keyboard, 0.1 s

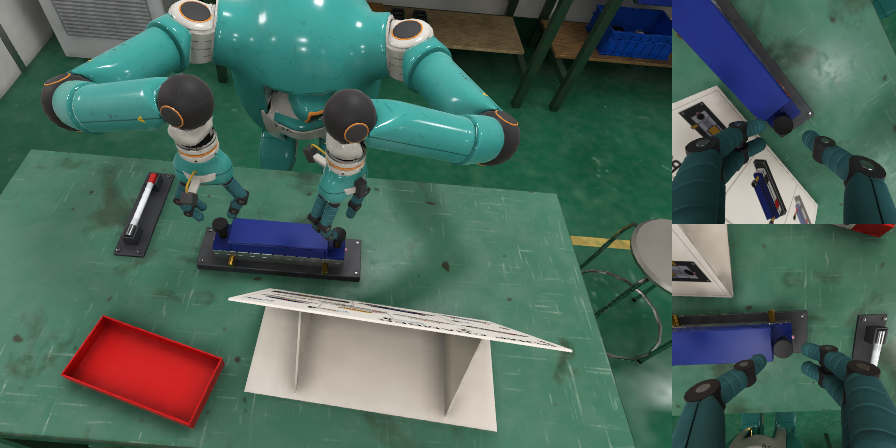R -179 617 469, 0 100 -1, -100 0 5, 38, tips 0 -28 146, 12 27 147, -12 27 147. L 42 619 458, 1 100 0, 71 0 70, 39, tips 0 29 145, 12 -27 146, -12 -27 146. Base. Camera 757, 5 81 59, 100 -6 0

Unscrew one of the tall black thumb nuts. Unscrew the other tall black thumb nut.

R> d1 f8 q1 x5 thumb 0 -1 0 L> f7 e1 x7 thumb 0 -1 -1
